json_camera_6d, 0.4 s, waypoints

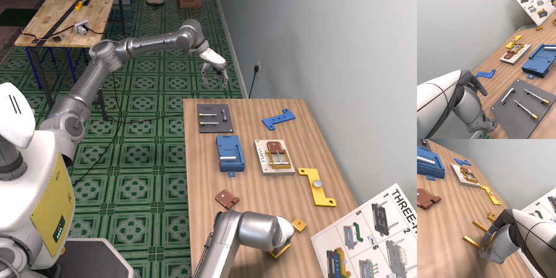R 171 298 903, -7 72 69, 76 -40 51, 7, tips 16 34 134, 17 67 135, 7 47 80, -11 43 71. L 27 -226 1315, -3 76 65, -98 -15 13, 37, tips 13 -14 134, 16 -87 136, 7 -47 80, -11 -43 72. Base. Camera 870, 7 -72 -69
{"right": {"position": [0.171, 0.298, 0.903], "rotation": [-0.643, -0.558, 0.524, 0.762, -0.404, 0.506], "gripper": 0.007, "thumb": [0.016, 0.034, 0.134], "index": [0.017, 0.067, 0.135], "middle": [0.007, 0.047, 0.080], "ring": [-0.011, 0.043, 0.071]}, "left": {"position": [0.027, -0.226, 1.315], "rotation": [-0.195, 0.635, -0.747, -0.980, -0.152, 0.127], "gripper": 0.037, "thumb": [0.013, -0.014, 0.134], "index": [0.016, -0.087, 0.136], "middle": [0.007, -0.047, 0.080], "ring": [-0.011, -0.043, 0.072]}, "base": [0.000, 0.000, 0.000]}

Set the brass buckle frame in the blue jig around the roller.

{"right": {"position": [0.171, 0.297, 0.903], "rotation": [-0.644, -0.559, 0.523, 0.762, -0.404, 0.506], "gripper": 0.007, "thumb": [0.015, 0.034, 0.135], "index": [0.016, 0.067, 0.135], "middle": [0.007, 0.047, 0.080], "ring": [-0.011, 0.043, 0.071]}, "left": {"position": [0.064, -0.173, 1.290], "rotation": [-0.498, 0.570, -0.653, -0.864, -0.389, 0.320], "gripper": 0.038, "thumb": [0.012, -0.014, 0.134], "index": [0.016, -0.087, 0.136], "middle": [0.007, -0.047, 0.080], "ring": [-0.011, -0.043, 0.072]}, "base": [0.000, 0.000, 0.000]}
